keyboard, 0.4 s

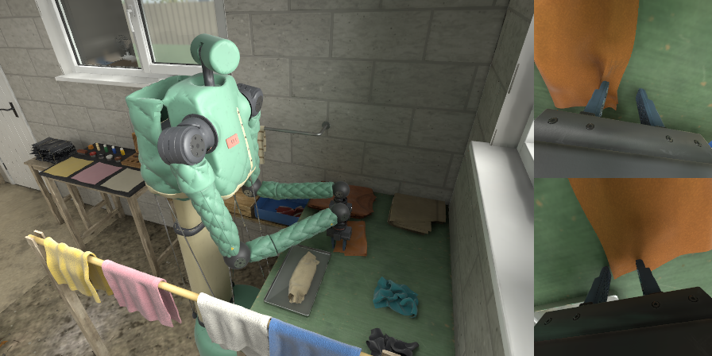R 286 1150 1176, 4 100 -2, 91 -4 -40, 42. L 327 1150 1358, 4 100 -1, -92 4 40, 46. Base. Camera 1974, -3 53 85, 100 6 0

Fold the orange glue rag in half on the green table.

R> a3 f1 w1 L> d18 r17 w11 j1 z6
